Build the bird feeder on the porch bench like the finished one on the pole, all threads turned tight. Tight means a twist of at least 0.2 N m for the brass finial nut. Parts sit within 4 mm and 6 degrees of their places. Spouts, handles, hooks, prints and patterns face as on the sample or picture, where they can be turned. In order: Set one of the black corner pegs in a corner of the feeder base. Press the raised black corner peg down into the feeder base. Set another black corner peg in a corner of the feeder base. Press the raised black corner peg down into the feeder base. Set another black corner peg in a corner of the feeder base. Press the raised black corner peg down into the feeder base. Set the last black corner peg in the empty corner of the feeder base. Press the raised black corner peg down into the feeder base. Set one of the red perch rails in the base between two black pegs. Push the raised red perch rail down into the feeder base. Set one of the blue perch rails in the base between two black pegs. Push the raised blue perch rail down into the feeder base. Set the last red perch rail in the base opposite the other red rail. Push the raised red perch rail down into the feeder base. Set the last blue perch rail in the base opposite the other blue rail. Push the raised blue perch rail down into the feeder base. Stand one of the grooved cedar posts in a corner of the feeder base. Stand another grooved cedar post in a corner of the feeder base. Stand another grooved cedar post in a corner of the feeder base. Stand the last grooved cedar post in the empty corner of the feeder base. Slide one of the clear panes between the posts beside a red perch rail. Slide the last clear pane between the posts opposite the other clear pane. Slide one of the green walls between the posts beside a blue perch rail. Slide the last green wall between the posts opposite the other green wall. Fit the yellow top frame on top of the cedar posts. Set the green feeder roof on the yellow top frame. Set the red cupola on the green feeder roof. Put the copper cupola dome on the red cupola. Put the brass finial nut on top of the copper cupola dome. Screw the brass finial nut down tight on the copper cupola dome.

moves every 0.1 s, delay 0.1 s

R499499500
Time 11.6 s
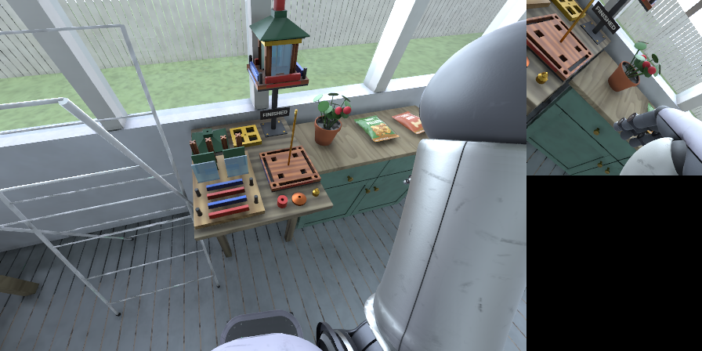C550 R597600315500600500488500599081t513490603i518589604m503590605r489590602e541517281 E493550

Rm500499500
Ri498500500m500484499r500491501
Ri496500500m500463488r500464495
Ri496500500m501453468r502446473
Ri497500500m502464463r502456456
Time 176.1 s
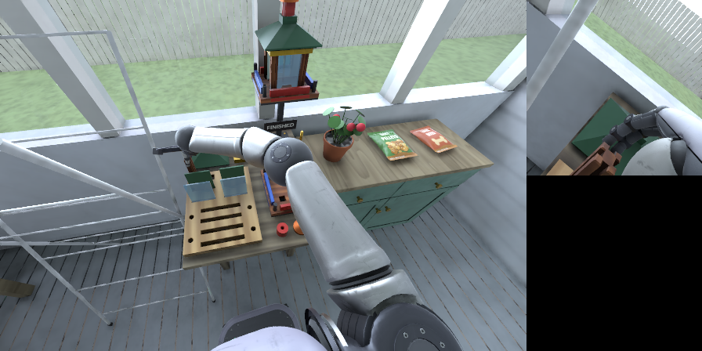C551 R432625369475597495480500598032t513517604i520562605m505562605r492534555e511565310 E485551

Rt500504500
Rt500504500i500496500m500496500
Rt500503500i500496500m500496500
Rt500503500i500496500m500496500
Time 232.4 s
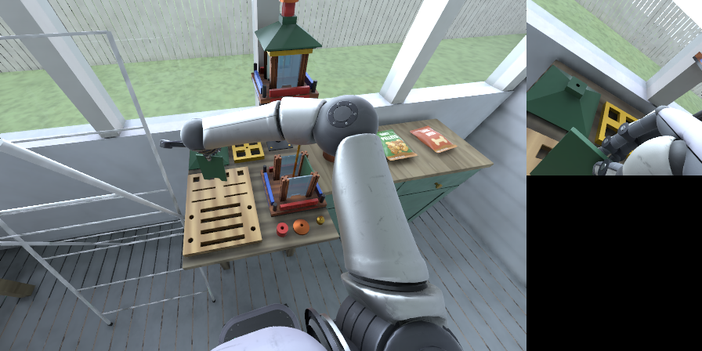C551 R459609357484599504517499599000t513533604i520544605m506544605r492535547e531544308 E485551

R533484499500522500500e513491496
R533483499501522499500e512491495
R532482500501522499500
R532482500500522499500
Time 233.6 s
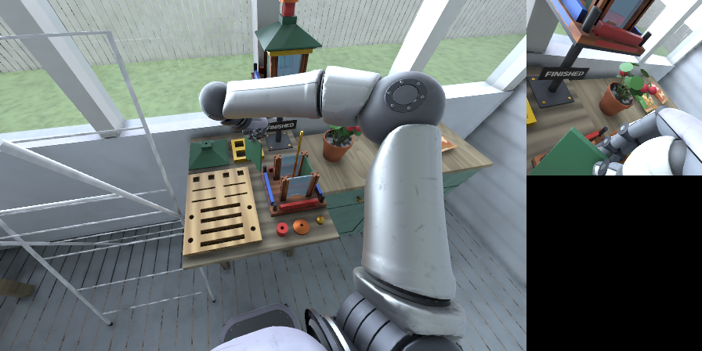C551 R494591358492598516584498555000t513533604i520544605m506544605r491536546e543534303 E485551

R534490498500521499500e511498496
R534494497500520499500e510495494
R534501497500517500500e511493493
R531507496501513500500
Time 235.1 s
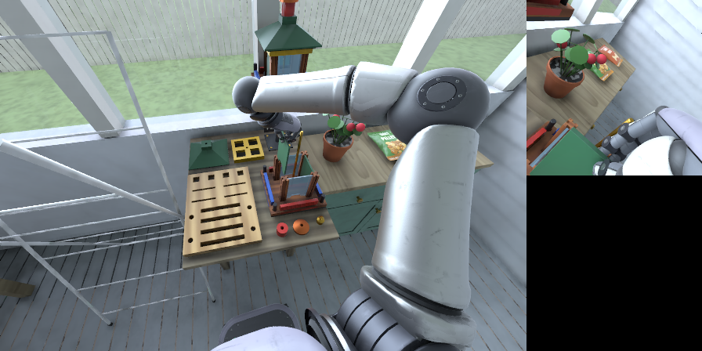C551 R516592357499598518598497519000t513533604i520544605m506544605r491536546e550532300 E485551

hold
R499499498
R498500498500501498500
R498502498500502497500
R498502498
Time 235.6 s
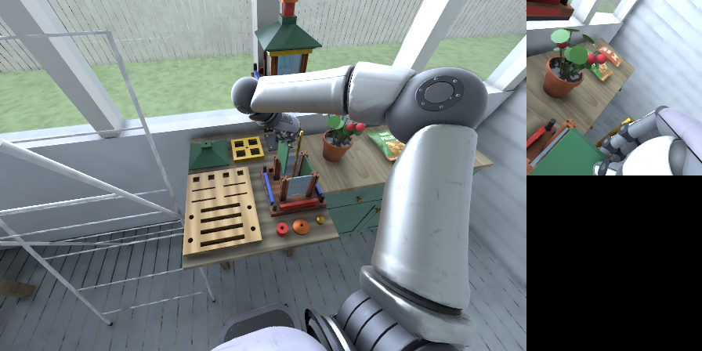C551 R515592357501598518598496518000t513533604i520544605m506544605r491536546e550532300 E485551

R499502498500502499500
R499501498
R500502499
R499502499
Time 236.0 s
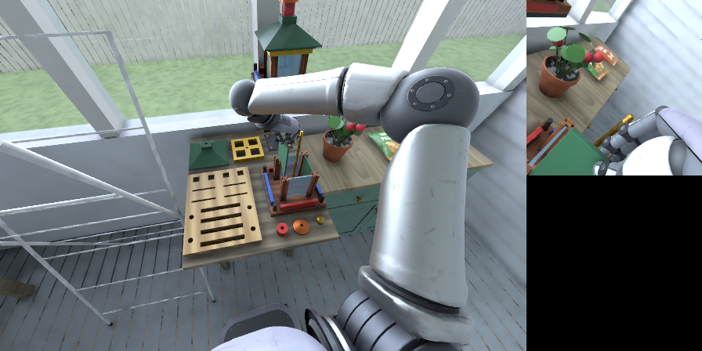C551 R515593357502598518599495516000t513533604i520544605m506544605r491536546e548532301 E485551

R499503499
R499503499
R499504499
hold
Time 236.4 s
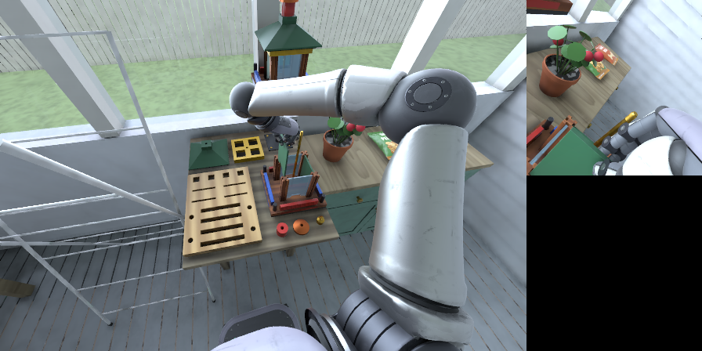C551 R515595357502598518599495516000t513533604i520544605m506544605r491536546e548533301 E485551

hold
hold
R499506499
R499514499
R500527499e500512508
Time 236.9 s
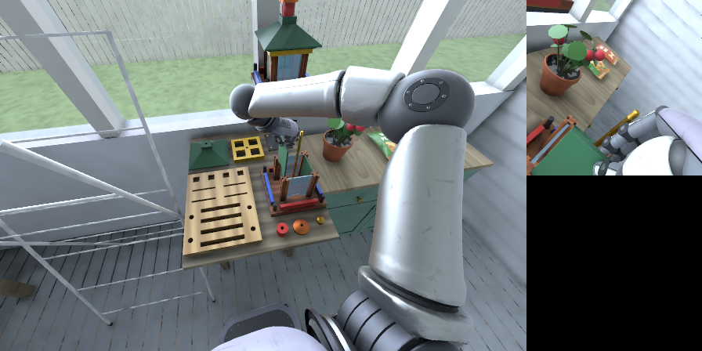C551 R515596357502598518599495516000t513533604i520544605m506544605r491536546e548533302 E485551

R500537499500499500500e500517510
R500545499e498520512
R499548498e495520512
R499545498
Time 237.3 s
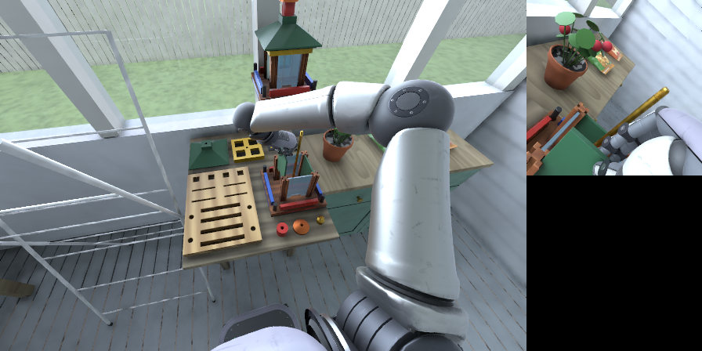C551 R515608357502598517598495517000t513533604i520544605m506544605r491536546e548538305 E485551

R499538498500500501500
R499528499
R499518499t504528486i496485493m498486492
R500509499t501510496i499495498m499495497
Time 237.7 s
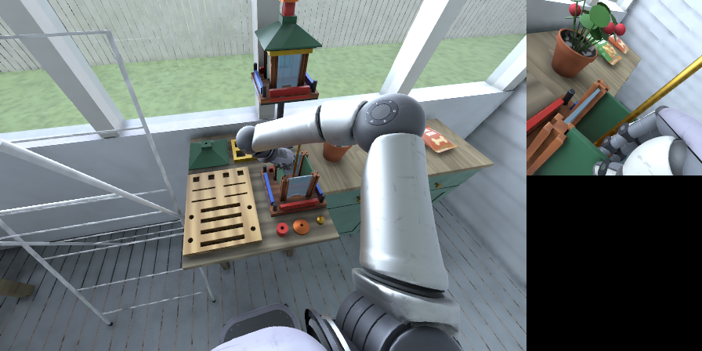C551 R515622357502598517598495517000t513533604i520544605m506544605r491536546e545544308 E485551

Rt500499500i500501500m500501500
Rt500498500i500502500m500502500
Rt500497500i500503500m500503500
R499500499t500497500i500504500m500504500
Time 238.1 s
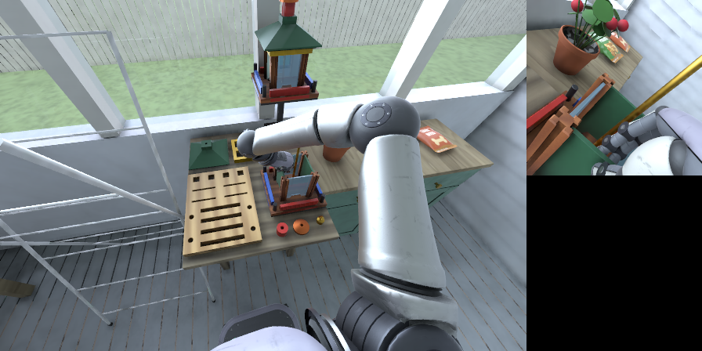C551 R515625357501598517598496517003t513531604i520546606m506546605r491536546e545545309 E485551

Rt500493500i500507500m500507500r500499504
Rt500496500
Rr501499504
Rr501499505
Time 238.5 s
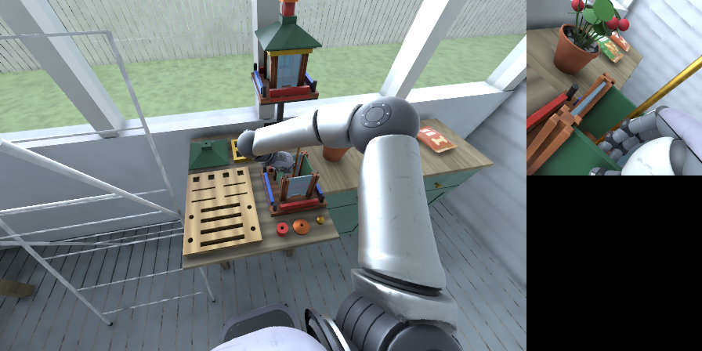C551 R515625357501598517598496517014t513525604i520552605m506553605r491535549e545545309 E485551

R499498499
R499493499r500499504
R499487499
R499477499e505491495
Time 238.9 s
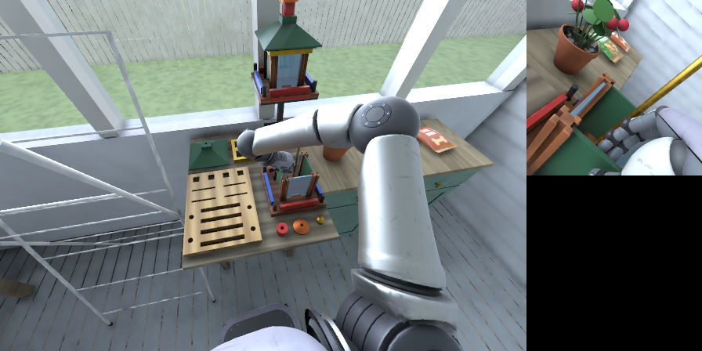C551 R515624357501598517598496517016t513525604i520554606m506554605r492534554e545545309 E485551

R498470497e506489494
R495470494
R491475491
R490487492
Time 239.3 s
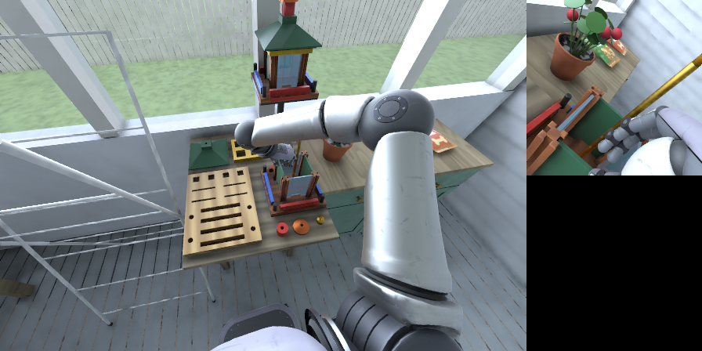C551 R515616356501598517598496517016t513525604i520554606m506554605r492533555e546541307 E485551

R493498495
R500509501
R507515506
R509516506
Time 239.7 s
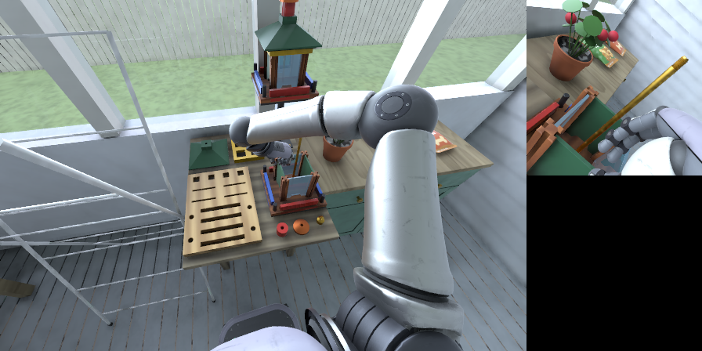C551 R513614355501598517598496517016t513525604i520554606m506554605r492533555e546540306 E485551

R507514505
R503508502
hold
hold
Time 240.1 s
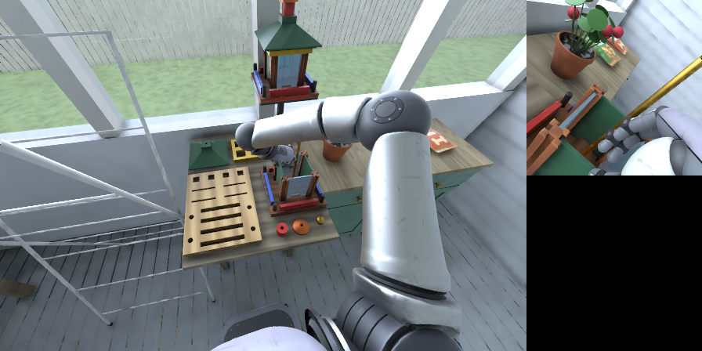C551 R515619357501598517598496517016t513525604i520554606m506554605r492533555e546542307 E485551

hold
Re502503501
Re507509503
Re514517505
Re515522507
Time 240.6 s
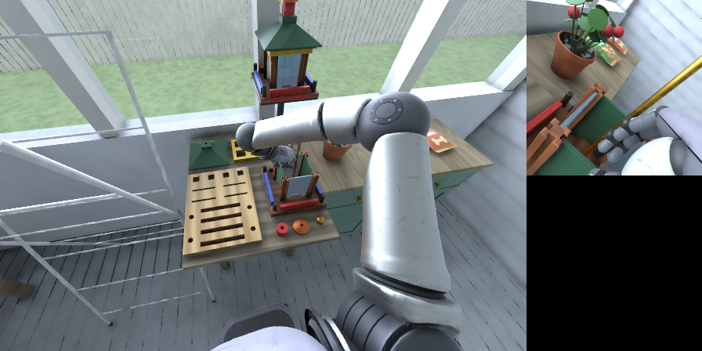C551 R515619357501598517598496517016t513525604i520554606m506554605r492533555e547543308 E485551

Re514523506
hold
hold
hold
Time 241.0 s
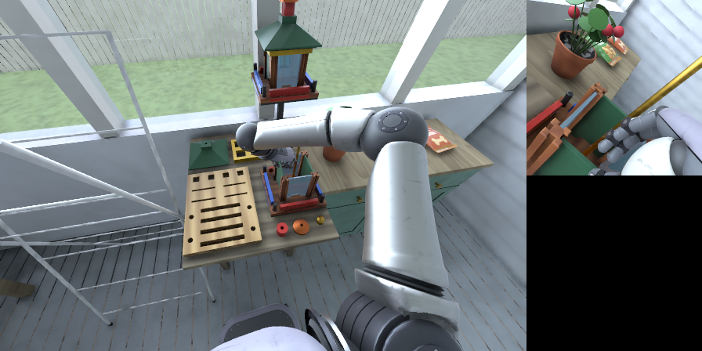C551 R515619357501599517598496517016t513525604i520554606m506554605r492533555e551550309 E485551

hold
R496494498t500492501i499508500m499508500
R492488497t500483501i499516500m499516500e498498500
R484477495500498500500t500481500i500519500m500518500e493490498
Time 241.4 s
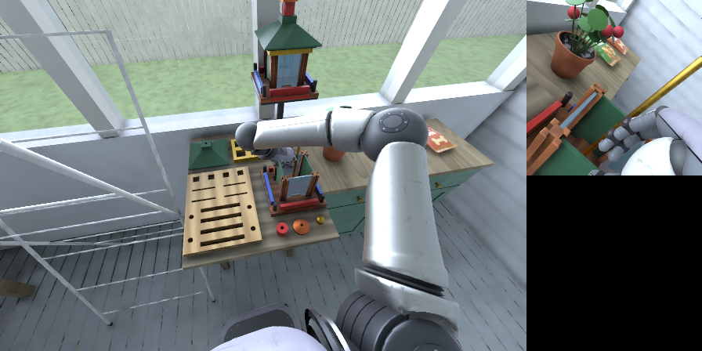C551 R515618357501598517598496517023t513522605i520557606m505558605r492533555e551550309 E485551

R478468494501497500500e486480495
R477455500501496501500m500506500e482468490
R481445508502495501500e484465486
R491439517502494501500e492471486
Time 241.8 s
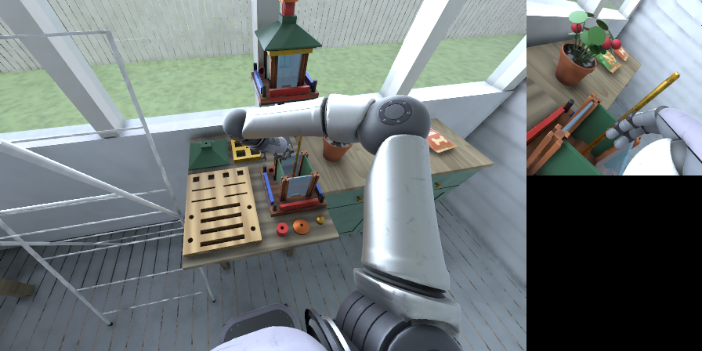C551 R508606356500598518598496521055t513506604i520574606m505573605r492533555e548544308 E485551

R501439523502493501500e500479488
R512441526502493502500e506484489
R521444527502493502500e511487490
R532452522502494501500e520490489
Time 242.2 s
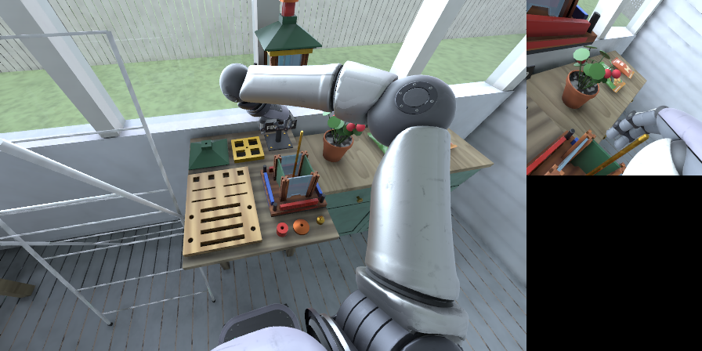C551 R509585365497598520596497529056t513505604i520574606m505573605r492533555e546535303 E485551

R541461516502494501500e528493488
R544478507502495501500e535498488
R542493500501496501500
R530505497
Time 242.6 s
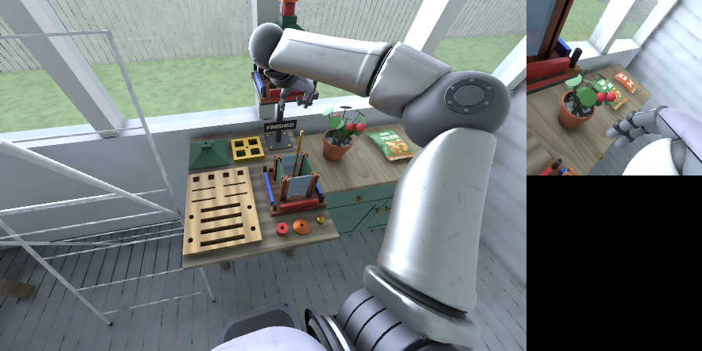C551 R523573371494597522594498535056t513505604i520574606m505573605r492533555e555532299 E485551

R517510497
R506508497
hold
hold
